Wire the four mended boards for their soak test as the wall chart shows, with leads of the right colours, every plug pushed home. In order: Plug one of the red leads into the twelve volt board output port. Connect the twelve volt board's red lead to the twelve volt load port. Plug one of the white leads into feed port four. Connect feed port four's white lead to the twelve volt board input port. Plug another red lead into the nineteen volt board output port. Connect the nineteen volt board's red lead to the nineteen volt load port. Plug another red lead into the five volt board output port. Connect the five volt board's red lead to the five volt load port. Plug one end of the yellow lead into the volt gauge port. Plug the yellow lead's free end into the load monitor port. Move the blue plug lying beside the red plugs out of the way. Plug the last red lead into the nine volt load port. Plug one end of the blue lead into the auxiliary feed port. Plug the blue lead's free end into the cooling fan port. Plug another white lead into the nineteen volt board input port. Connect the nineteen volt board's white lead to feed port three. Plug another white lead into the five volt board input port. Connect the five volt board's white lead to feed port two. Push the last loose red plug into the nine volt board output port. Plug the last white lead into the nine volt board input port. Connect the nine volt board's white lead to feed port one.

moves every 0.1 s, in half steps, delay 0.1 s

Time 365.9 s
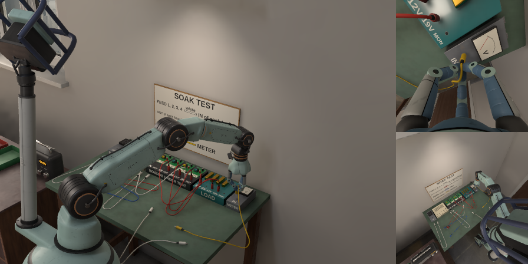C527 R551761627500600500600500492000t500493646i508504646m493505646e480675582

R500494500
hold
hold
hold
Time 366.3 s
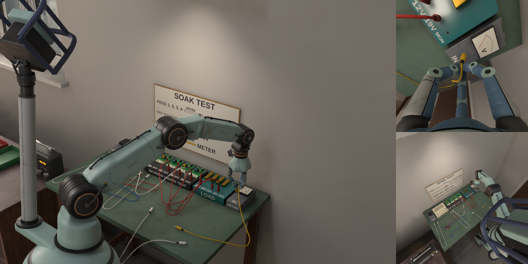C527 R551759627500600500600500491000t500493646i508504646m493505646e480674581

hold
hold
Ri507505501
hold
hold
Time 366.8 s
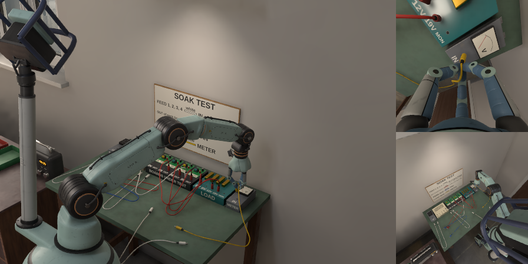C527 R551759627500600500600500491001t500493646i509505646m493505646e480674581

hold
hold
hold
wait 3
R499506487
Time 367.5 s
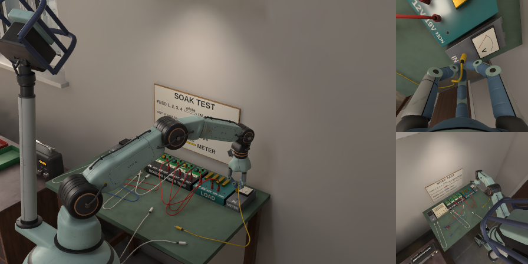C527 R551759627500600500600500491006t500493646i515509647m493505646e480674581

R497514477
R497516482
R499514494
R500508500
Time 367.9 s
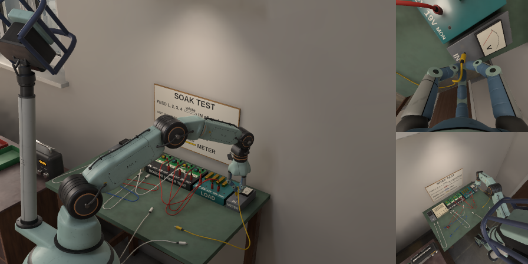C527 R550762623500600500600500491006t500493646i515509647m493505646e480672580

hold
R500500500
hold
hold
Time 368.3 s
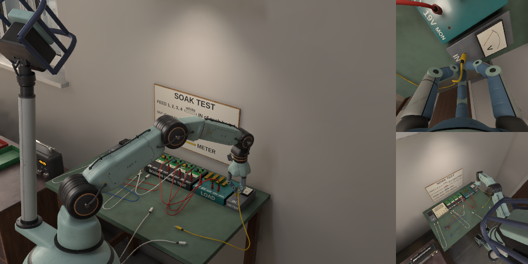C527 R550762623500600500600500491006t500493646i515509647m493505646e480672580

R501506497
R502512495
R501512497
R500510500
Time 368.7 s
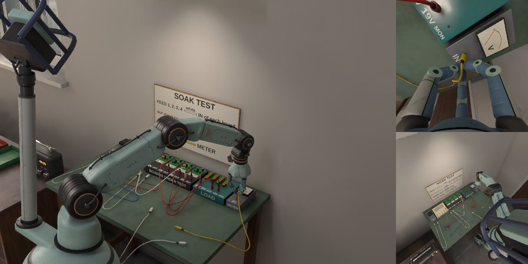C527 R551764623500600500600500491006t500493646i515509647m493505646e480673580

hold
hold
hold
hold
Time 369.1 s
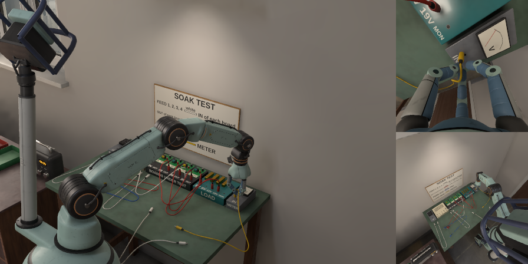C527 R551765623500600500600500491006t500493646i515509647m493505646e481674580

hold
hold
hold
hold
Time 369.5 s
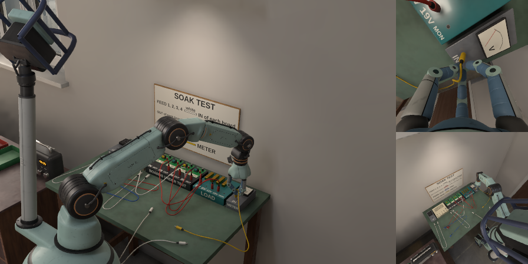C527 R551765623500600500600500491006t500493646i515509647m493505646e481673580

hold
hold
R500500504
R498498512
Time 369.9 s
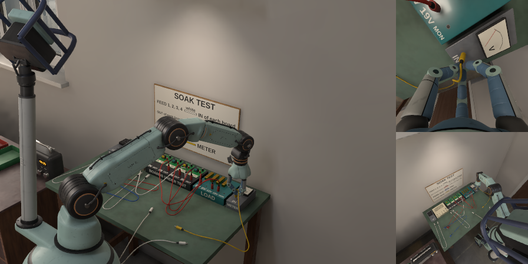C527 R551765623500600500600500491006t500493646i515509647m493505646e481673580

R495498513
R494498511
hold
hold
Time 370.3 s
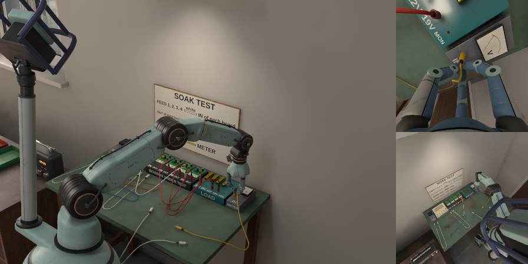C527 R550765625500600500600500492006t500493646i515509647m493505646e480674581

hold
hold
R500482500
R499468498503500501500
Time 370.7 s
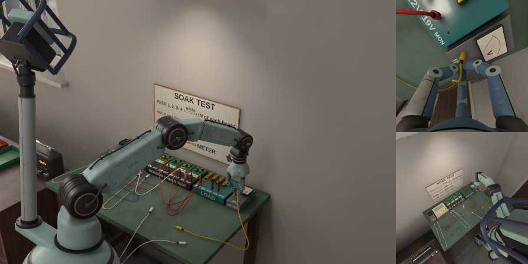C527 R550764625500600500600500492006t500493646i515509647m493505646e480674581

R497474493510500509500
R496488485519500518500
R496494480522500521500
R494496481524500520500
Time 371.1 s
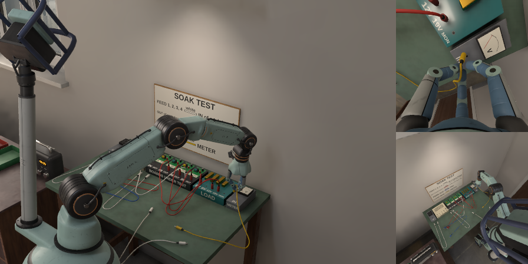C527 R549759624492599509599509492006t500493646i514509647m493505646e481671578

R492496482524500520500
R494496481525500522500
R494498481525500522500
R494498481525500522500
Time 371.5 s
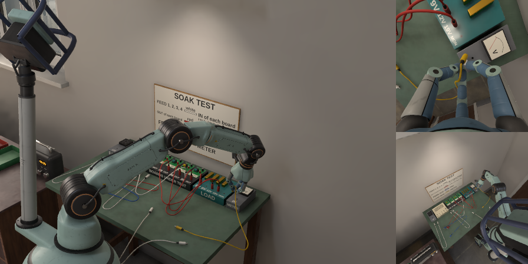C527 R547758620477593527597526495006t500493646i514509647m493505646e485672571

R492498482524500520500
R493498483521500519500
R496500491514500512500
R498502496
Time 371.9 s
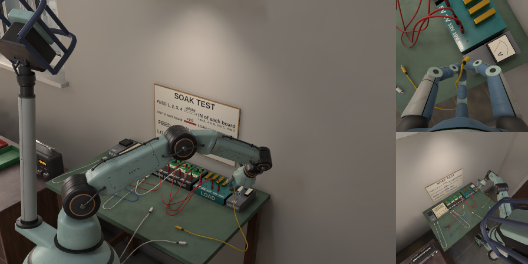C527 R545758617464584542592539500006t500493646i514509647m493505646e489675565

R499500498501500502500
hold
hold
Ri507504499
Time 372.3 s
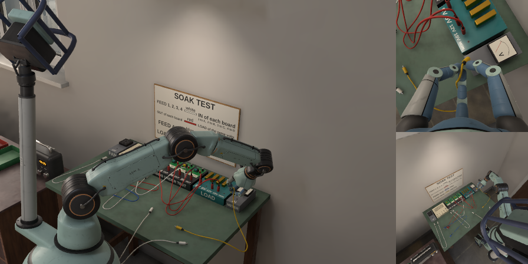C527 R545758617463583543592540501006t500493646i514509647m493505646e490676565

hold
Ri508504500
Ri506503500
hold
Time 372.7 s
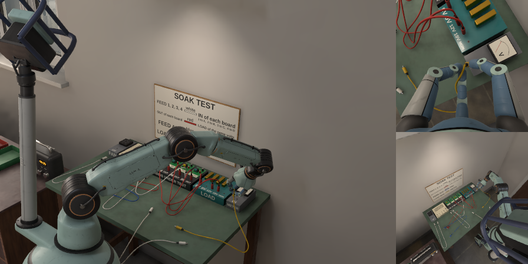C527 R545758617463583543592540501011t500493646i522513646m493505646e490676565

Ri502501500
hold
hold
hold
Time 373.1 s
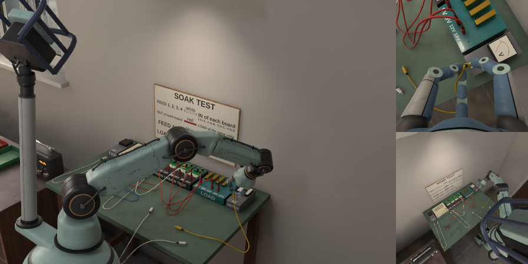C527 R545758617463583543592540501013t500493646i524514646m493504646e490676565

hold
hold
hold
R499498503496502486500
R500496504493504475500
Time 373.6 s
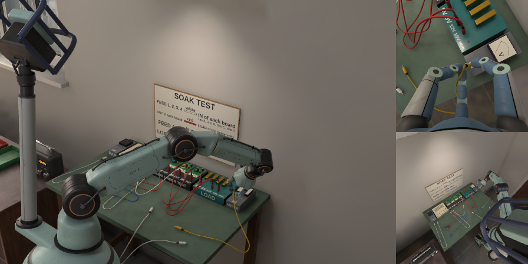C527 R545758617463583543592540501013t500493646i524514646m493504646e490676565

R498494505492506471500
R498496505491506469500
R498496505488506468500
R498494505489506470500
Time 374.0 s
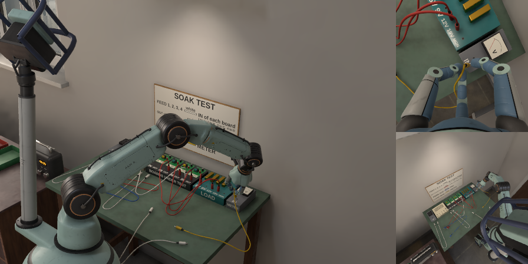C527 R545757618483591539598520495013t500493646i524514646m493504646e482663566

R496494506491504469500
R498496505491504469500
R498498505491506469500
R498498505490506472500
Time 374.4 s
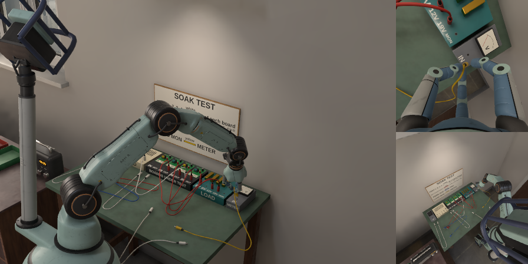C527 R545756618506594532600496491013t500493646i524514646m493504646e473652568

R497498503494504481500
R499498503
hold
hold
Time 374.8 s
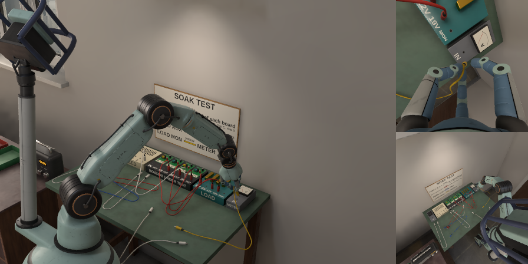C527 R545756619520594528598482489013t500493646i524514646m493504646e469648570

hold
hold
Ri494496502
hold
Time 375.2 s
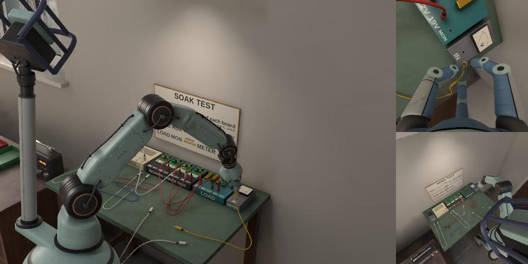C527 R545756619520594528598482489013t500493646i524514646m493504646e469648570

Ri494496501
Ri492496500
Ri491495499
Ri491495498
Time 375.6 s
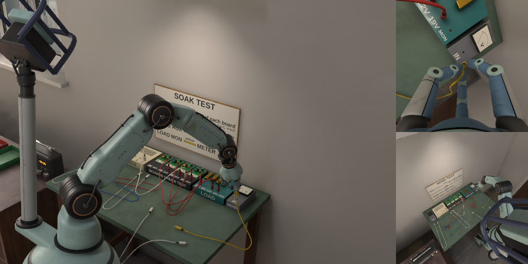C527 R545756619520594528598482489008t500493646i517510648m493504646e469648570

Ri491495497
hold
hold
hold
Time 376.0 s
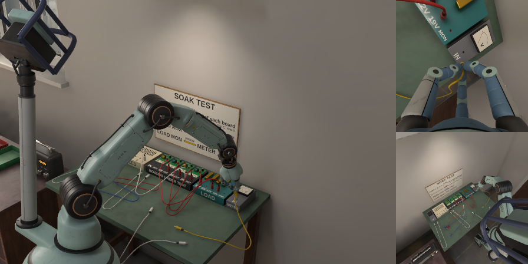C527 R545756619520594528598482489002t500493646i510506647m493504646e469648570

hold
hold
R501500502498500501500
R504504514491500508500
R508508525480500515500
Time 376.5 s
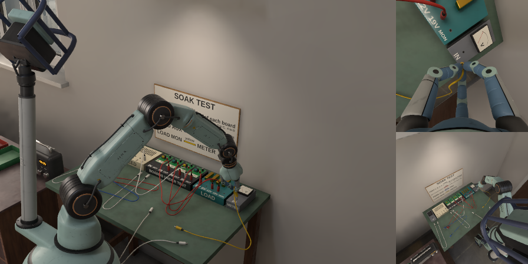C527 R546756619520594527598483489002t500493646i510505647m493504646e469649570

R510508528475500517500
R510508528475500517500
R510508528475500517500
R511508526477500517500
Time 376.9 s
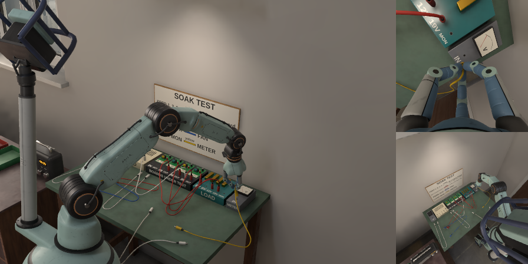C527 R547758624508599511599493491002t500492646i510505647m493504646e474660577

R507508517487500510500
hold
hold
R499498498499500498500
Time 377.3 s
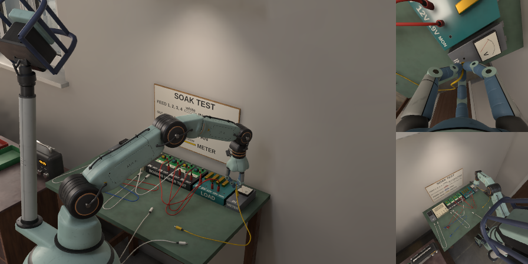C527 R549759628500600500600500491002t500492646i510505647m493504646e479672582

hold
hold
R500500500
R500502504
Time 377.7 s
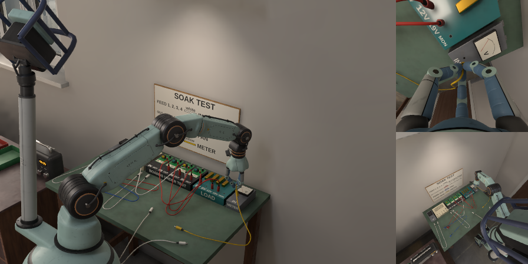C527 R548759628500600500600500491002t500492646i510505647m493504646e479672582

R495506519
R493510529
R495512519
R500512500
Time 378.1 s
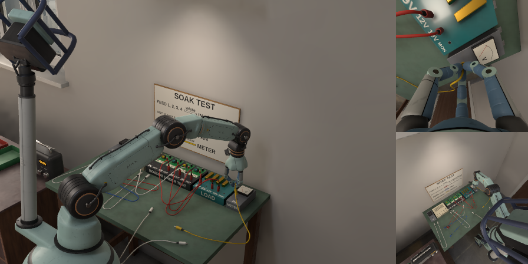C527 R547761632500600500600500491002t500492646i510505647m493504646e479674584

R503510492
R504510494
R501508497
R500506500
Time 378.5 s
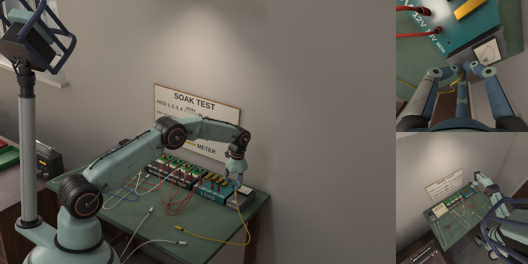C527 R548763631500600500600500491002t500492646i510505647m493504646e479675584

hold
R501502497
R504500494
R507498491
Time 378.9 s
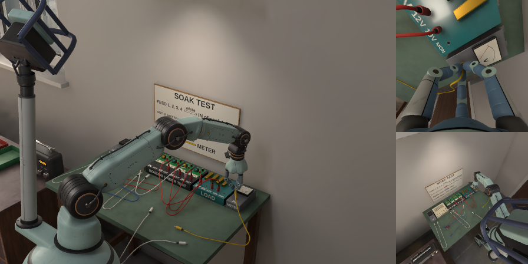C527 R548763630500600500600500491002t500493646i510505647m493504646e479675584

R508498488
R510498487
R510500487
R509502490
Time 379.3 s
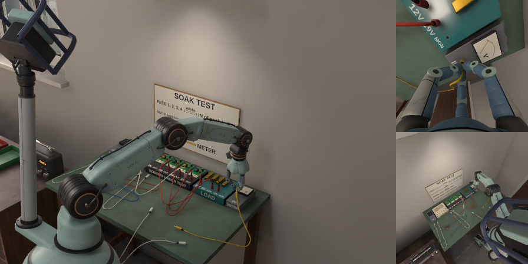C527 R550763628500600500600500491002t500493646i510505647m493504646e480675583

R504502494
hold
hold
Rt500499500i498500499m499501500
Rt500494501i502502500m495503501
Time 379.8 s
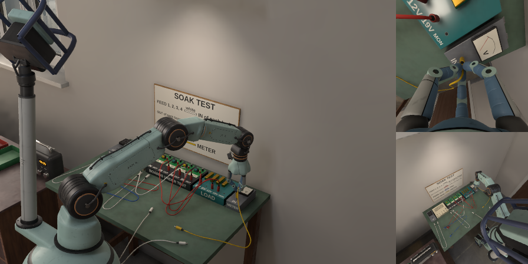C527 R551762627500600500600500491002t500493646i510505647m493504646e480675582

hold
hold
hold
hold
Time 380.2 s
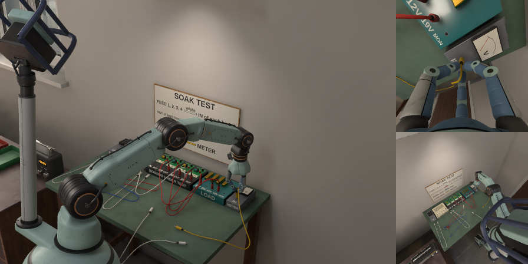C527 R551763627500600500600500491011t500487647i512507647m488507647e480675582

hold
hold
hold
hold
hold
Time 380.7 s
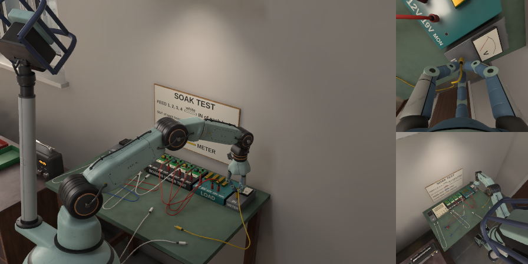C527 R551763627500600500600500491011t500487647i512507647m488507647e480675582

R500506500
R500512500
hold
hold
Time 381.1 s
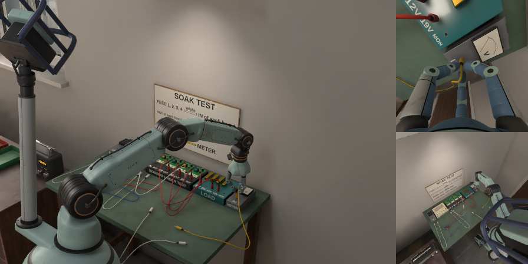C527 R551764627500600500600500491011t500487647i512507647m488507647e481676582

hold
Rt500507498i493496498m507496498
hold
Rt500506499
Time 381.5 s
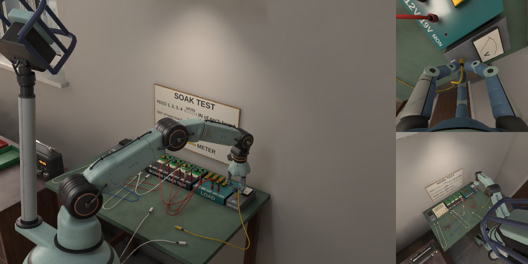C527 R551764627500600500600500491009t500488647i511506647m489506647e481676582

Rt500508498i492495497
Rt500511497i490492495
Rt500513495i490491494
Rt500514493i489488492
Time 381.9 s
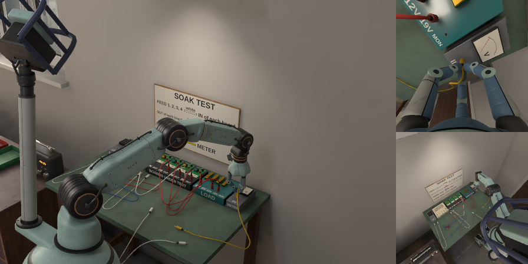C527 R551764627500600500600500491002t500492647i508507648m494504646e481676582

Rt500514491i489486491
Rt500513490i491484491
hold
hold
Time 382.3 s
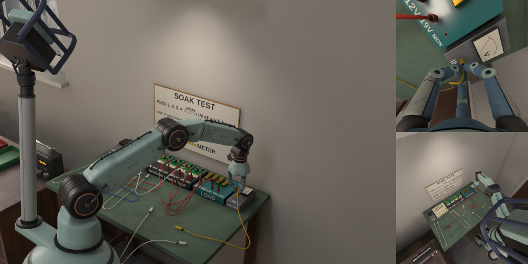C527 R551764627500600500600500491001t500493646i508507647m494505646e481676582

hold
hold
hold
Rt500495500i502501500
Rt500492500i504502500
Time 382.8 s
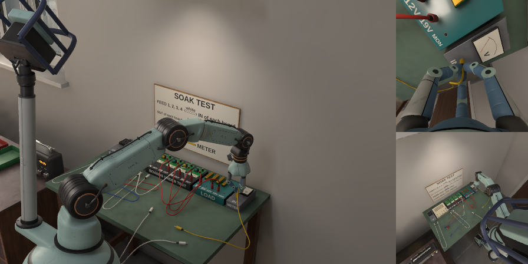C527 R551764627500600500600500491002t500492646i508506647m494504646e481676582

Rt500490499i504503500
Rt500494499
Rt500502500i499500500
Rt500504501i499499500
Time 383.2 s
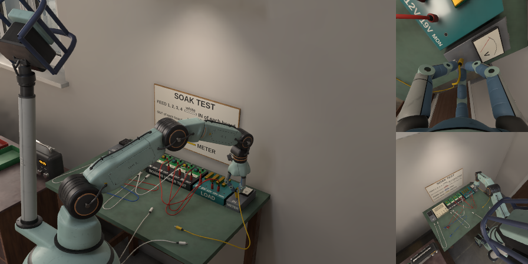C527 R551764627500600500600500491010t500482645i512509647m495503645e481676582

hold
Rt500502501i500499500
hold
hold
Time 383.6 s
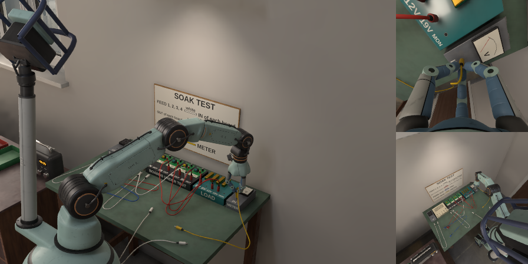C527 R551764627500600500600500491006t500487647i511507647m495503645e481676582

hold
R499500503
R498500505
R498500505
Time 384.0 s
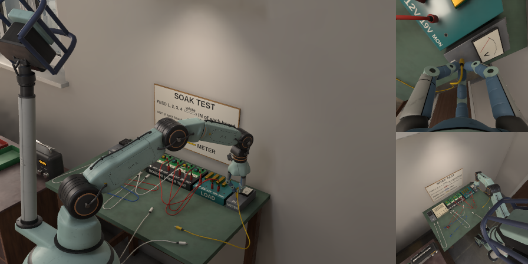C527 R550764627500600500600500491006t500487647i511507647m495503645e481676582

hold
hold
hold
Rt500507499i494496499
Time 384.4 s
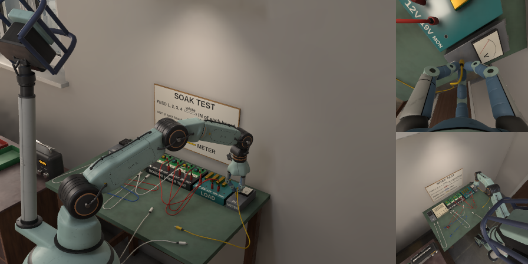C527 R550764628500600500600500491006t500487647i511507647m495503645e480676582

hold
hold
Rt500508497i493494496
R500502500t500511496i490491494
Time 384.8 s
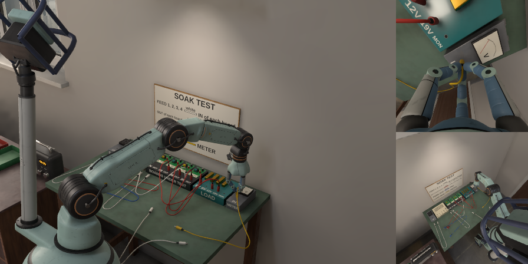C527 R550764628500600500600500491002t500491647i509506648m494504645e480676582

Rt500513494i488489492
Rt500514492i489488492
Rt500513491i490486492
Rt500513490i490485491
